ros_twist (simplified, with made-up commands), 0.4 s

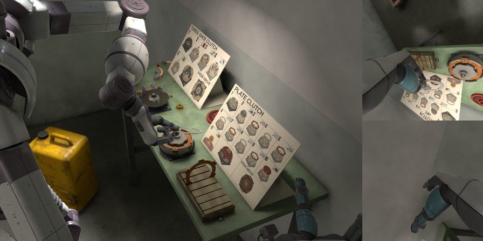R 700 -600 1233, 66 74 11, 74 -62 -24, 119, tips 21 -14 152, 30 130 154, 6 130 155. L 502 -50 1033, 90 21 -37, 12 71 69, 0, tips 21 -49 152, 25 -64 153, 9 -56 79. Camera 264 -1004 1827, 21 77 -61, 96 -26 0

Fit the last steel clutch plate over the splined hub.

right_twist: {linear: {x: 0.000, y: 0.000, z: 0.000}, angular: {x: 0.00, y: 0.00, z: 0.00}}
right_gripper: {position: 0.119}
right_thumb: {thumb_x: 0.000, thumb_y: 0.000, thumb_z: 0.000}
right_index: {index_x: 0.000, index_y: 0.000, index_z: 0.000}
right_middle: {middle_x: 0.000, middle_y: 0.000, middle_z: 0.000}
left_twist: {linear: {x: -0.024, y: 0.157, z: -0.046}, angular: {x: 0.69, y: 0.01, z: -0.19}}
left_gripper: {position: 0.000}
left_thumb: {thumb_x: 0.000, thumb_y: 0.000, thumb_z: 0.000}
left_index: {index_x: 0.000, index_y: 0.000, index_z: 0.000}
left_middle: {middle_x: 0.000, middle_y: 0.000, middle_z: 0.000}
